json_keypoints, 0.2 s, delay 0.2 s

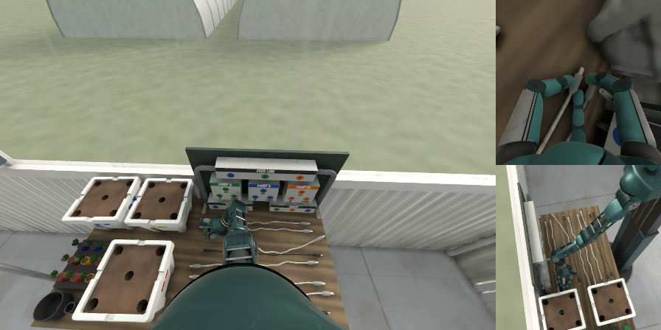R 490 167 779, 31 69 -65, 92 -6 38, 21, tips 0 -17 151, 19 11 152, -16 9 152. Base. Camera 106 -9 1652, 67 -7 -74, -10 -100 0
{"arm": {"points": [453.2, 84.1, 857.8, 471.2, 168.2, 771.6, 509.4, 165.9, 787.2], "thumb": [0.0, -16.9, 151.5], "index": [18.8, 10.9, 152.3], "middle": [-15.8, 9.1, 151.6]}, "base": [0.0, 0.0, 0.000]}

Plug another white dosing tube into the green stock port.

{"arm": {"points": [453.0, 84.5, 854.5, 480.0, 167.6, 771.5, 500.6, 166.4, 780.0], "thumb": [0.0, 3.0, 146.6], "index": [18.8, 11.3, 152.2], "middle": [0.0, -0.9, 145.3]}}
